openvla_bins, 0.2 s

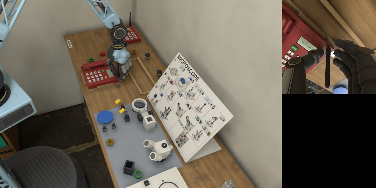R -125 -117 1302, -5 69 73, 89 36 -27, 26, tips 0 -26 176, 30 23 178, 0 24 178, -30 23 178. Base. Camera 933, 5 -69 -72

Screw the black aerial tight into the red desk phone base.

128 128 128 134 71 69 44 128 128 128 128 128 128 128 128 128 128 128 128 128 128 128
